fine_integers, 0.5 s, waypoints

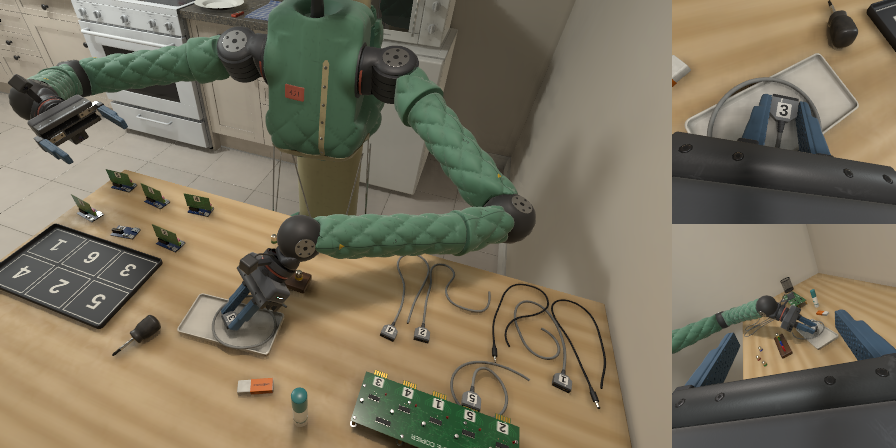R 699 -266 1098, 35 93 -7, 92 -36 -18, 110. L 854 56 849, 54 -51 -67, -69 -73 0, 29. Camera 1219 331 1496, -72 -15 -68, -24 97 4
69898,-26581,109832,-15840,-8963,-13045,11000,85361,5581,84927,24336,-9721,10906,2913

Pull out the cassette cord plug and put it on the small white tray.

69889,-26595,109833,-15840,-8975,-13051,11000,85398,5665,83986,24327,-9720,10933,0
